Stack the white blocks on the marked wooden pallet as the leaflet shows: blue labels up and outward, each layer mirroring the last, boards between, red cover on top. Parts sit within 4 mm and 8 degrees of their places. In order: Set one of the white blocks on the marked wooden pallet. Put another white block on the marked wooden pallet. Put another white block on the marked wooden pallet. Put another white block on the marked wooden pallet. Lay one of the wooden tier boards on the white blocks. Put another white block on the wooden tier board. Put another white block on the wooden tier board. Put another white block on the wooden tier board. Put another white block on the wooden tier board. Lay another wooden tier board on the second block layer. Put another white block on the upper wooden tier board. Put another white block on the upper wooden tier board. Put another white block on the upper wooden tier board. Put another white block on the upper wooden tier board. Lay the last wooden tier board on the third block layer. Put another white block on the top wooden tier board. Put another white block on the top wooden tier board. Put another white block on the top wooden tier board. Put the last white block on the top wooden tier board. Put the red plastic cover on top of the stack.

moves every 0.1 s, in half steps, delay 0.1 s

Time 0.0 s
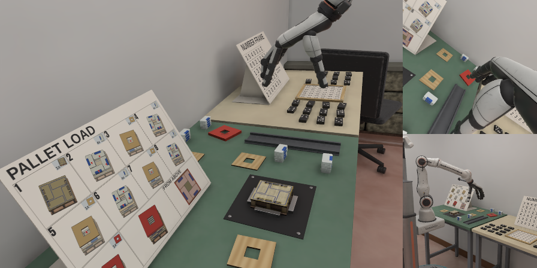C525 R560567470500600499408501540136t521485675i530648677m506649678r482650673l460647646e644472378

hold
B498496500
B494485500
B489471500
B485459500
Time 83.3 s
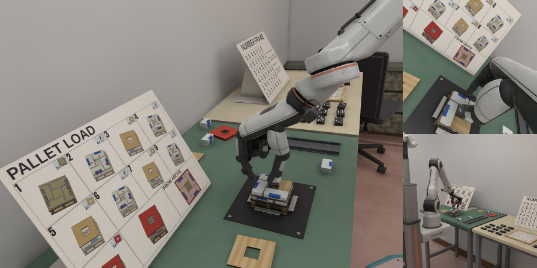C525 R525602406499600500410500545020t522537677i521594679m509563592r486560582l469558574e642478409

R480468557m500500506r500499506l501498506
R469480582500498500500m500502505r500500505l501500505
R463488599m500500503r500500503l500500502
R461496607502498501500m500500503r500500503l500500503
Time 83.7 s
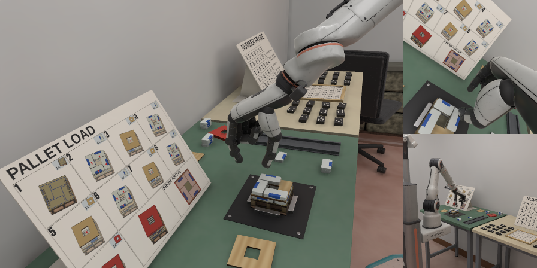C525 R520597419500600500410500543029t522531677i522601679m509563600r486558590l470556581e639478413

R459500606501496503500m500500503r500500503
R461506605m500500503r500499502l501500502
R462506603501498503500r500499502
R463508601m500499502
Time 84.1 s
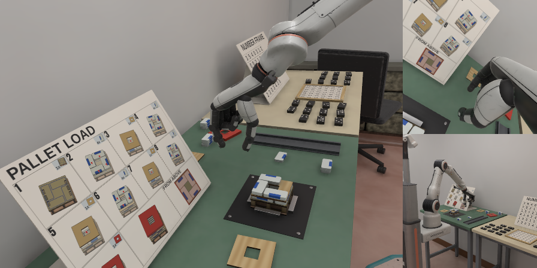C525 R510598442501600499409501541029t522531677i522601679m509562604r486558593l470556584e630483421

R463512599501498503500
R463516601501498503500
R463516601503498503500
R464518598503498503500
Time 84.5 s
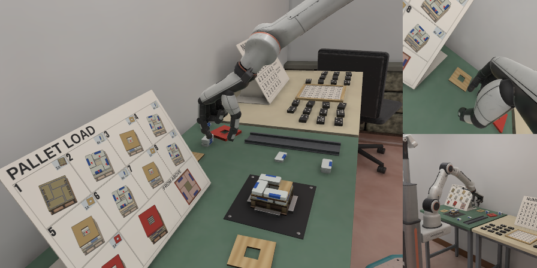C525 R500601466501600499408501538028t522531677i522601679m509562605r486557594l470556584e620491430

R467522590501498503500
R472522575
R480520559501500503500
R486514540
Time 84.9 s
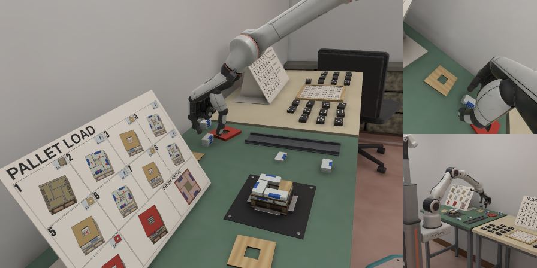C525 R493606482501600499407501537028t522531677i522601679m509562605r486557594l470556584e613500439

R492510523
R497504508
hold
hold
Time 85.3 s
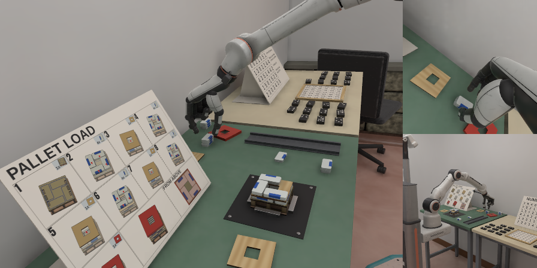C525 R491608486500600499407500537028t522531677i522601679m509562605r486557594l470556584e611502441

R503512497502502501500t500503500i500495499
R504522495502504501500t500505500i500493499
R504524495
R503518497t499504500i499496500
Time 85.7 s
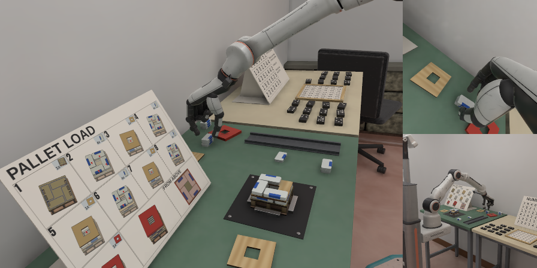C525 R492611486500600500408500539023t522535677i522596678m509562605r486557594l470556584e611503440

R503512499t499504500i499497500
R502504501t500504500i500496500
R502500501t500504500i500495500
Rt500505500
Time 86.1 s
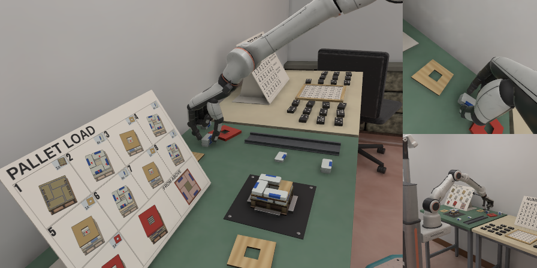C525 R492614485500600500408500539016t521539677i522592678m509562605r486557594l470556584e610503441

Ri500496500
Rt500504500i501495500
Rt500504500
R502494501t500502499i500499499
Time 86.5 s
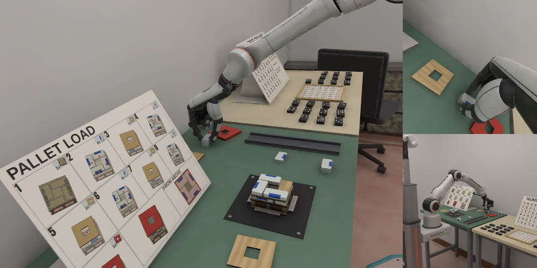C525 R492614485500600500408500539010t521543677i522588678m509562605r486557594l470556584e610503441

R503484499t500505498i500496498m500500498r500500498l500500499
R504470495t501509497i501492497m500499495r500500496l500500496
R512458479t501510498i501491498r500500496l501501496
R525454458500502500500t501509498m500500495r500500496l501501496
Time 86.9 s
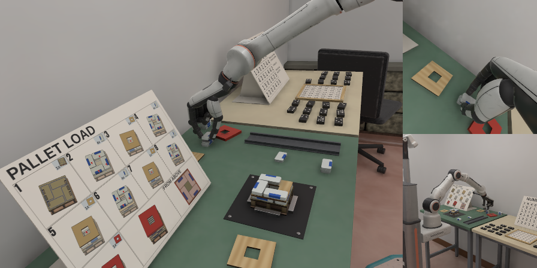C525 R492610485499600501408499539008t521545676i522587678m509561602r486557591l470556582e612500439

R540456427m500500495r500500496l501501496
R553462404r500500496
R559472391m500500496r500501496l500501497
R562478388m500500496r500501496l500501497
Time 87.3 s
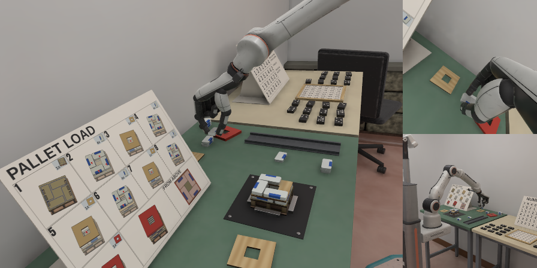C525 R501601468498600501408498540008t522545676i522587678m509561597r486557586l470557577e624488429

R560484389
R559486391499502497500m500500496r499501496l500501497
R559490391
R559492391m500501497r499501497l500501498
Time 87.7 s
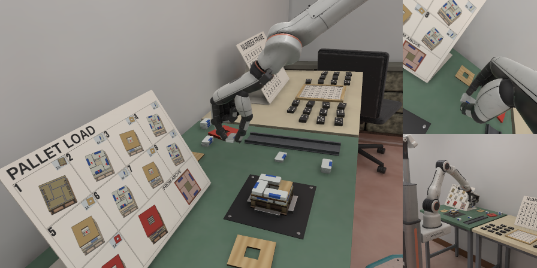C525 R516597441498600502409497541008t522545676i522587678m510562592r486558581l469559573e637479419

R562496388498500495500m500502498r500502498
R562498388
R562500390
R560504394497500497500
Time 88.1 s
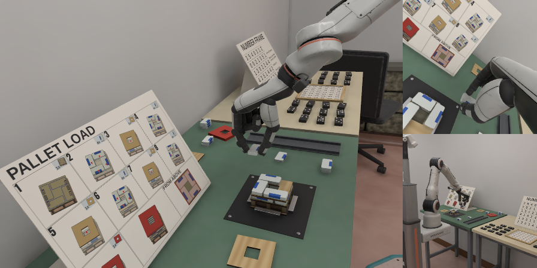C525 R528596420498600502409498541009t522545676i522587678m510564590r486560580l469559572e649475412

R551508410
R540512429
R527512454
R517510474499500497500
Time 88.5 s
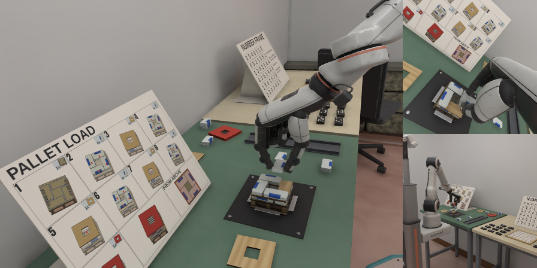C525 R538598402499600501409498542009t522545676i522587678m510564590r486560580l469559572e654474409

R508504490
R503502497
hold
R501500503498500499500
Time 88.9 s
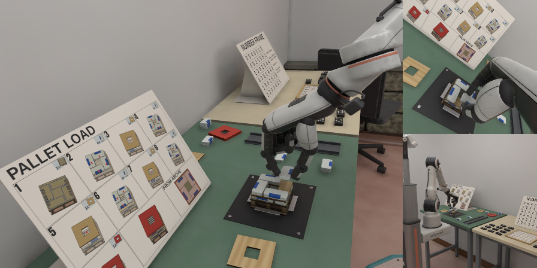C525 R539599400499600501409499542009t522545676i522587678m510564590r486560580l469559572e654474409

hold
hold
R500506500
R500514500498502499500
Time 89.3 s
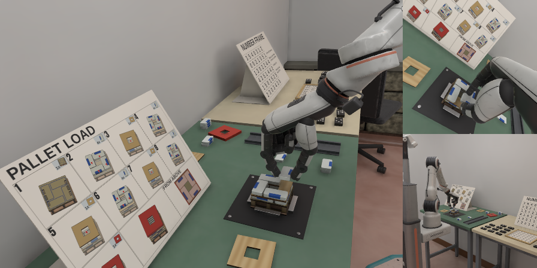C525 R539599400500600501409499542009t522545676i522587678m510564590r486560580l469559572e653474409

R500522500
R499524502
R501522503
R504518501
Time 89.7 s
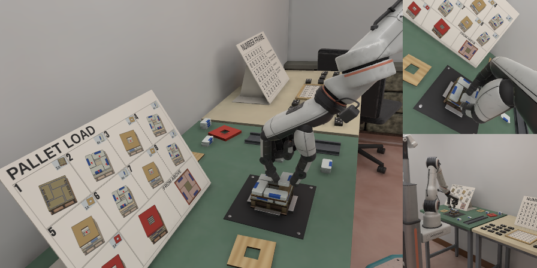C525 R539605400500600500410500543009t522545676i522587678m510564590r486560580l469559572e649475408

R502514501
R502508501
hold
hold
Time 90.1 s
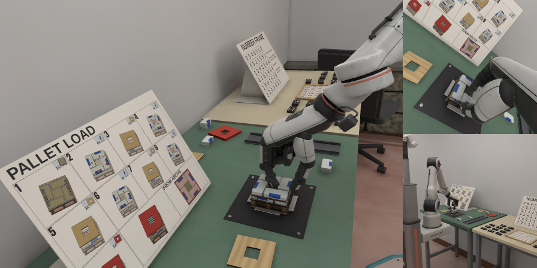C525 R539607400500600500409500543009t522545676i522587678m510564590r486560580l469559572e648476408

hold
R502500501t501504499i501495499
Rt499500500i500499500
Rt500499500i500501500
R501496503t500498500i500502500
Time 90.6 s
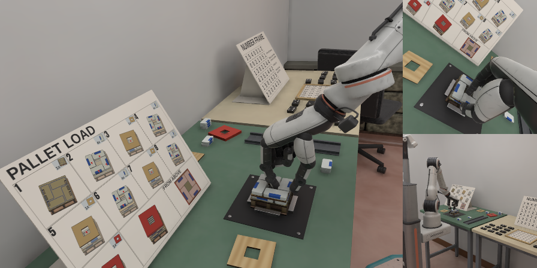C525 R539607400500600500409500543011t521544677i522588678m510564590r486560580l469559572e648476408

R501488503t500498500i499502500
R502476501t500497500i499503500
R502462501t500494500i499507500m500498504r500500504l501498503
R502456501i500506500m500496506r500498505l501496505
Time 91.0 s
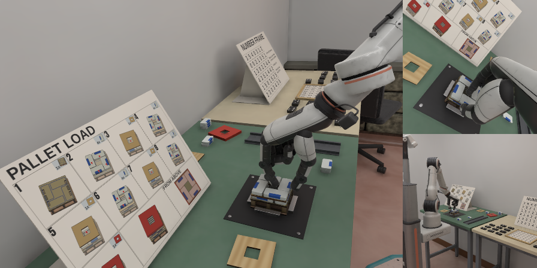C525 R539604400500600500410500543015t521541676i521591678m510564590r486560580l469559572e651475409

R501462503m499499510r500497511l500499506
R501470503m499500506l500499504
R502484501m499500504
R502494501m500500503r500500503l500500502
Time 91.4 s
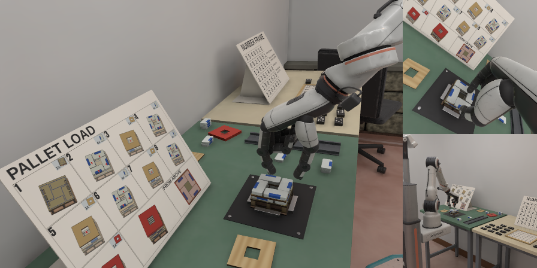C525 R539597400500600500410500543021t521537676i522597678m509561599r486557590l469557579e655474409

Rm500500503r500500503l500500502
Rm500500503l501500502
Rm500500503l501500502
Rm500500503l501500502
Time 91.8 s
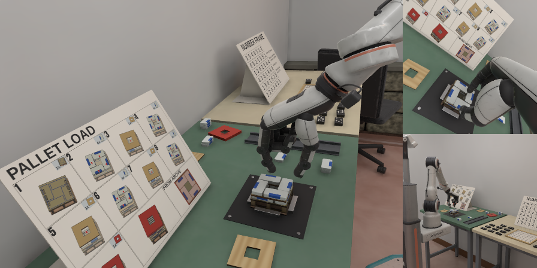C525 R539596400500600500410500543021t521537676i522597678m509560603r486557594l470556582e655474409

Rt500498500i499502500l500500502
Rt500488502i499515502
Rt500469503i499528502m500501501
Rt501461501i500542499
Rt501462497i501532497m500501501l501499501
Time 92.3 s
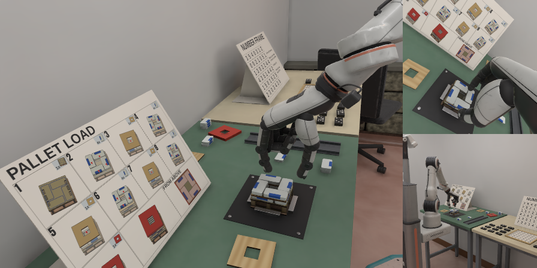C525 R539597400500600500410500543052t521516679i520618681m509561605r486557594l469556583e655474409

Rt500475496i501522496
hold
hold
hold
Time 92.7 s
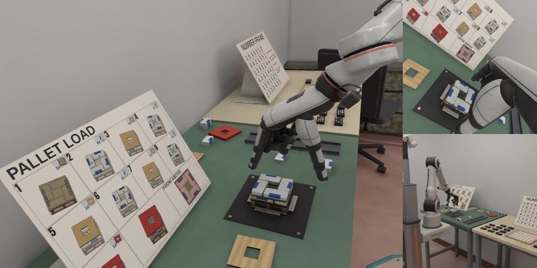C525 R539597400500600500410500543097t521485675i521645677m509562605r486557594l470555584e655474409

R499500496t500506502i500494501
R494502487t500512502i500488501
R488506473500498500500t500516501
R484510461500496500500i500493499
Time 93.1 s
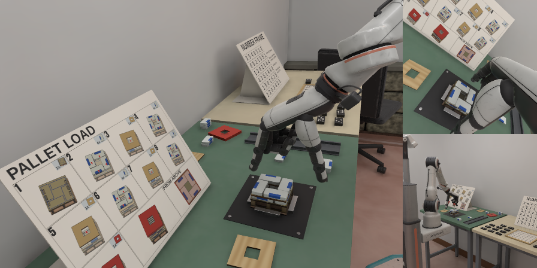C525 R538597398500600500409500542084t521493677i521635680m509562605r486557594l470555584e652474408

R477518445500496500500t500509499i500493499
R472524435500496500500t500510500i500490500
R468532427500494500500t500513500i500490500
R467536425499494502500t500512500i500489500
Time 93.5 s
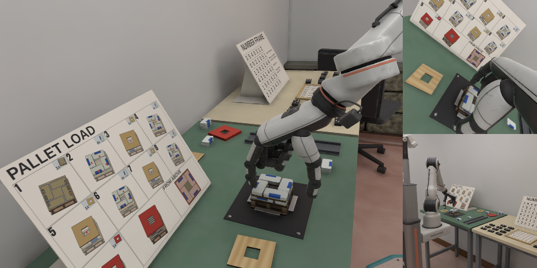C525 R532602385501600500408500539065t521507677i521625678m509562605r486557594l470555584e642478403

R468538427499494502500t500511500i500489499
R472538433t500509497i500489493
R477534443497496501500t500509490i501488483
R479532452t501510484i502489480
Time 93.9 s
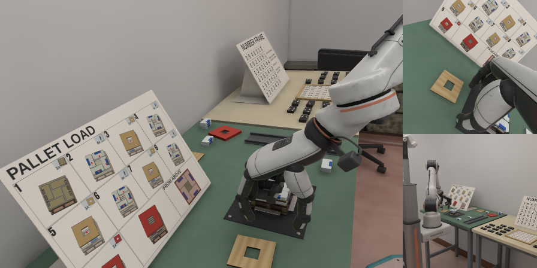C525 R525612367501600501407501536040t522523673i522607671m509562605r486557594l470555584e632484395

R483526464499496502500i501495488
R488520473i501497494
R495514483t501505493i499501501
R498508493t501504495i500498498
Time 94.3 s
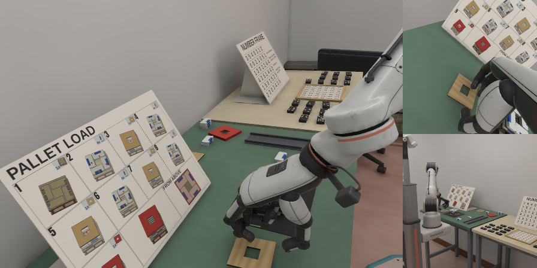C525 R522617361501600501406500534030t523529660i523601657m509562605r486557594l470555584e627488391

R501502498t501503497i500499499
Rt501501499
R502498501t500501499
hold
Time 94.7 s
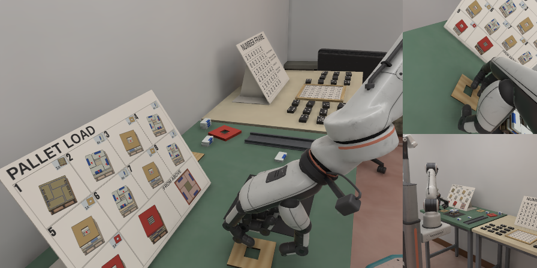C525 R522618360500600501406500534026t524534655i523600656m509562605r486557594l470555584e626488390

Rt500500499i501497500
R501504503497500501500t501505499i501495500
R501512503t501506500
R501516503i500495500
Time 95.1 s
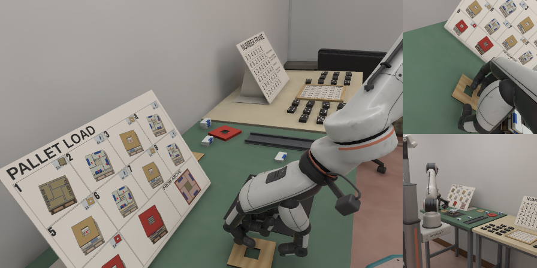C525 R521619361500600500406500534020t524537654i524595656m509562605r486557594l470555584e626489390

R501514503500498500500i500495500
R501512503t500502500i500495500
R502512501i501495500
R502508501t500502500i501495500
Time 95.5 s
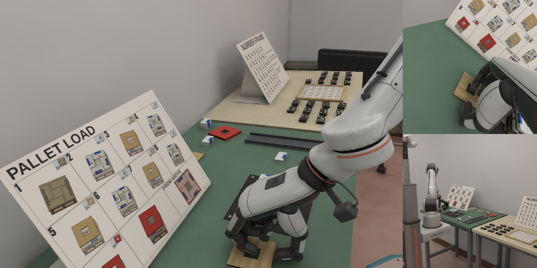C525 R521623361500600500406500533013t524541655i525590656m509562605r486557594l470555584e624490390

R502504501t500503500i501495500
R504502501t500504500i500495500
Rt500504500i500496501
Rt500500499i499500500
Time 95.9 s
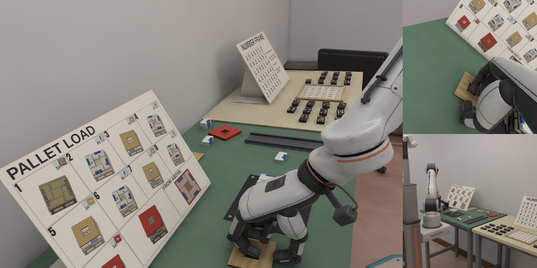C525 R521623361500600500406500533009t524543656i525585657m509562605r486557594l470555584e624490390

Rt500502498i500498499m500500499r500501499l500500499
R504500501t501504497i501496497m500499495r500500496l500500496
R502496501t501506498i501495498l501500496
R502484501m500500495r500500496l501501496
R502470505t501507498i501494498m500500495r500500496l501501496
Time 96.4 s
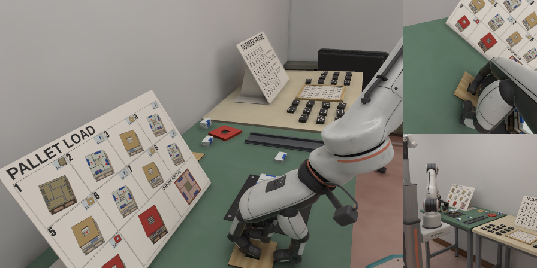C525 R521623361500600500406500533009t525543654i525585656m509561601r486557590l470555581e624490390

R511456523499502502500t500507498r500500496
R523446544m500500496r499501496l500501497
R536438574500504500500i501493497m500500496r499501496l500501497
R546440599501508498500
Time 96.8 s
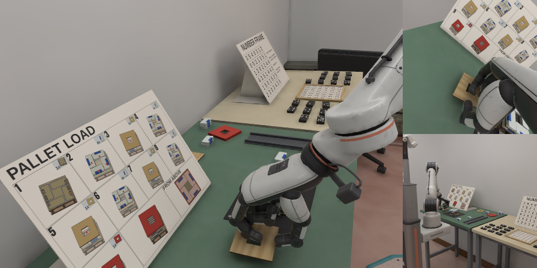C525 R524613367499600499406499534008t524544655i525586657m509561596r486557585l470557577e633483397

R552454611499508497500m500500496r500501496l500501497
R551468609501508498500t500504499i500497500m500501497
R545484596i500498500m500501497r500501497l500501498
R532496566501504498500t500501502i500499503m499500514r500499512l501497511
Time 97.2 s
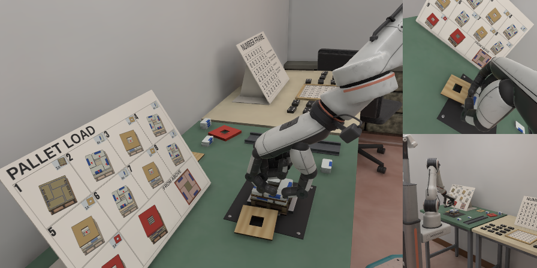C525 R535604391499600499408500540000t524551653i526578654m509562591r486558581l469558573e647476407

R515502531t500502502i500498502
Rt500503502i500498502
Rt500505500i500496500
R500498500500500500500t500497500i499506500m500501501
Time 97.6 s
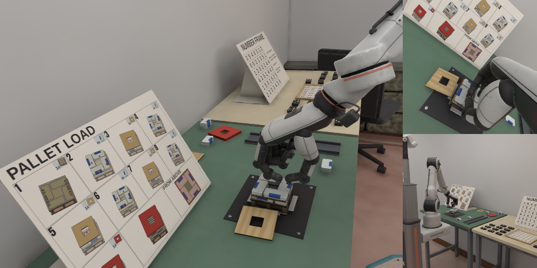C525 R537604397500600499409500541000t525553655i526577657m509561605r486557593l470555584e649475408

R498498495503498499500t500490500i498512500
R492502487510498497500t500484502i498518500
R482508473518498496500t499483502i498517500
R474514459524496491500
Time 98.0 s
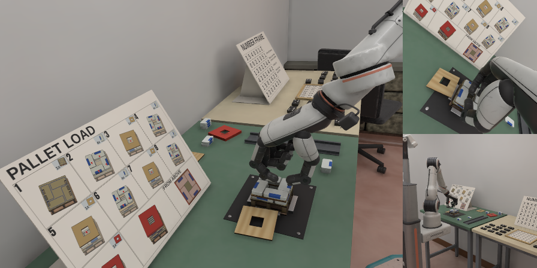C525 R536605395502600504408500540013t524542656i525591657m509562605r486557593l470555584e644477405

R468526451529494489500
R467536450531494490500t500498499
R472540459526494492500t500500498
R481534470518496496500
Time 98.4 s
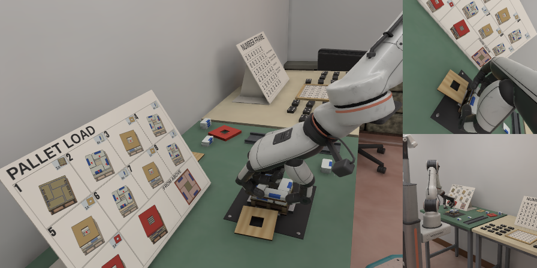C525 R529611385508596525407499536026t524533656i524599657m509562605r486557593l470555584e630485394

R489524482511498498500
R496514492506498500500
R501506498
hold
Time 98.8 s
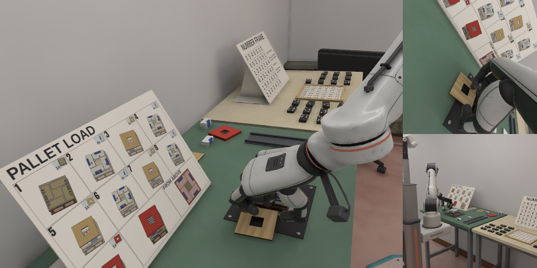C525 R527616382510594534406497535025t524534655i524599657m509562605r486557593l470555584e625489390

hold
R502504501t500505500i500496500
R502512501497500501500t501506500i501495500
R502514501i501495500
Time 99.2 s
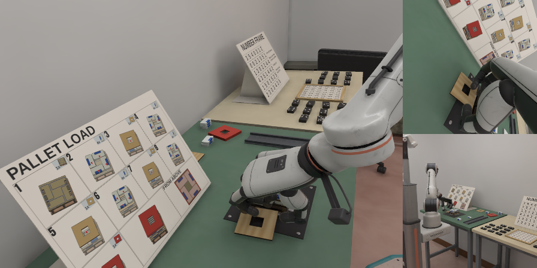C525 R527617382509594533406497535022t524536655i524597657m509562605r486557593l470555584e625489390

R502512501i501495500
R502510501t500502500i500495500
R502510501i500495500
R502508501t500502500i500494500
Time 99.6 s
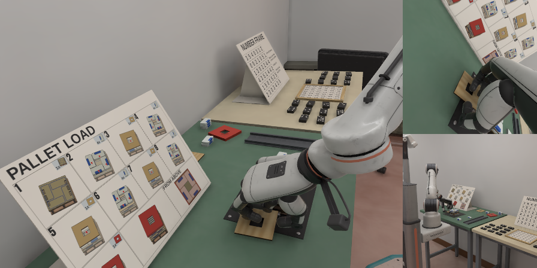C525 R527620382509594533406497535014t524541655i525591657m509562605r486557593l470555584e623491389

R502506501t500503500i501494500
Rt500503500i501494500
Rt500504500i500499499
Rt500500499i500498499
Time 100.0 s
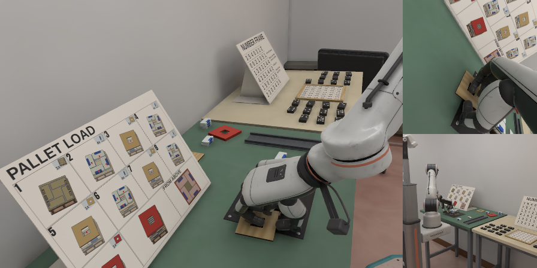C525 R527621382509594533406497535009t525543655i525586657m509562605r486557593l470555584e623491389

Rt500502499i500496498m500500499r500500499l500501499
R501496503t500502498m500500496r500500496l500501497
R502494501t501504499i501495499m500500495l501500496
R500492500t501505498i501495498m500500495r500500496l501501496
